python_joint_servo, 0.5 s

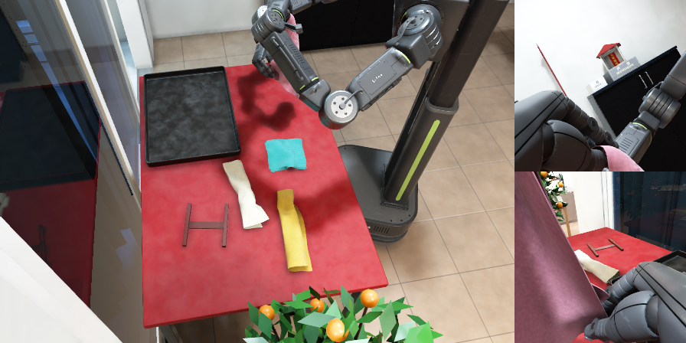R joints 62 7 -72 58 113 -61 -16, 492 131 178, -62 35 -70, 47 88 4, 0, tips 12 34 106, 20 43 106, 5 44 107, -8 33 51, -17 33 46. L joints 54 50 -36 103 132 -68 -40, 454 113 407, -17 -63 -76, -14 78 -61, 0, tips 11 -35 105, 21 -41 105, 3 -40 106, -8 -36 47, -18 -35 43. Torso joints 760. Base. Camera 293 1263 1161, 13 -58 -81, -97 -23 1
right.servo_j([1.085, 0.117, -1.258, 1.010, 1.978, -1.056, -0.287])
right.gripper.move(0.000)
right.move_thumb(0.012, 0.034, 0.106)
right.move_index(0.020, 0.043, 0.106)
right.move_middle(0.005, 0.044, 0.107)
right.move_ring(-0.008, 0.033, 0.051)
right.move_little(-0.017, 0.033, 0.046)
left.servo_j([0.941, 0.881, -0.634, 1.797, 2.300, -1.181, -0.694])
left.gripper.move(0.000)
left.move_thumb(0.011, -0.035, 0.105)
left.move_index(0.021, -0.041, 0.105)
left.move_middle(0.003, -0.040, 0.106)
left.move_ring(-0.008, -0.036, 0.047)
left.move_little(-0.018, -0.035, 0.043)
torso.move(0.760)
base.move(0.000, 0.000, 0.000)

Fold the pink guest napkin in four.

right.move_thumb(0.014, 0.051, 0.100)
right.move_index(0.018, 0.037, 0.103)
right.move_middle(0.005, 0.036, 0.103)
right.move_ring(-0.008, 0.034, 0.048)
right.move_little(-0.018, 0.034, 0.043)
left.servo_j([0.942, 0.881, -0.634, 1.797, 2.300, -1.182, -0.693])
left.move_thumb(0.013, -0.048, 0.100)
left.move_index(0.018, -0.036, 0.104)
left.move_middle(0.004, -0.033, 0.103)
left.move_little(-0.018, -0.034, 0.043)
